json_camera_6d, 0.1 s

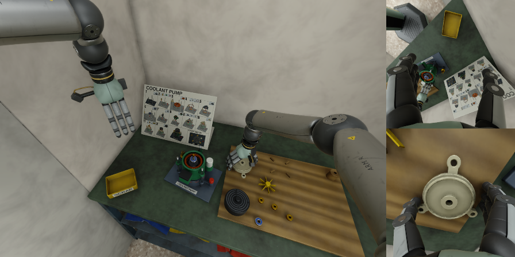R 250 179 881, -1 71 71, -99 8 -9, 124, tips 0 -72 144, 23 69 147, 0 70 147, -23 69 147. L -255 -39 592, 0 71 71, -51 -61 61, 126, tips 0 76 145, 23 -74 147, 0 -74 147, -23 -74 147. Base. Head -1 45. Camera 1619, 0 -70 -71
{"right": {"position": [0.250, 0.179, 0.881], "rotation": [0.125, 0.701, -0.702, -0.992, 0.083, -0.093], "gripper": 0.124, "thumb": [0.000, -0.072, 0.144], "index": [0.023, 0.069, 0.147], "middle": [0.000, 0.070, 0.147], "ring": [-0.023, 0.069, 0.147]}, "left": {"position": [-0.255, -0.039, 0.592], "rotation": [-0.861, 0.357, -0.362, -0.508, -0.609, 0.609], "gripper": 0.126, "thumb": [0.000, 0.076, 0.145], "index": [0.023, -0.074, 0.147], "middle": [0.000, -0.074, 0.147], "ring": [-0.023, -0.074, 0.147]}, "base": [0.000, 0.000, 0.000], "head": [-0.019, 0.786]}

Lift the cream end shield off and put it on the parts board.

{"right": {"position": [0.250, 0.181, 0.882], "rotation": [0.125, 0.700, -0.703, -0.992, 0.081, -0.096], "gripper": 0.095, "thumb": [0.000, -0.050, 0.149], "index": [0.023, 0.059, 0.150], "middle": [0.000, 0.060, 0.150], "ring": [-0.023, 0.060, 0.150]}, "left": {"position": [-0.255, -0.039, 0.593], "rotation": [-0.861, 0.357, -0.362, -0.508, -0.608, 0.610], "gripper": 0.126, "thumb": [0.000, 0.076, 0.145], "index": [0.023, -0.074, 0.147], "middle": [0.000, -0.074, 0.147], "ring": [-0.023, -0.074, 0.147]}, "base": [0.000, 0.000, 0.000], "head": [-0.018, 0.787]}
